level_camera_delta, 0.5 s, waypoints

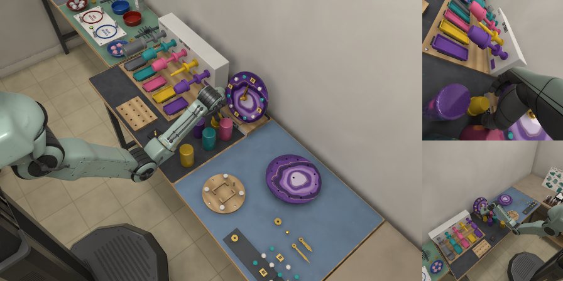R 42 1120 925, 26 96 1, -4 0 100, 59, tips 19 17 148, 31 95 150, 8 96 150, -13 48 80. Base. Camera 1210, 1 82 57, 100 -1 0

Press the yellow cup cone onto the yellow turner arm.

R500536501500501500501i500500500m500500500r500500500 B500500500
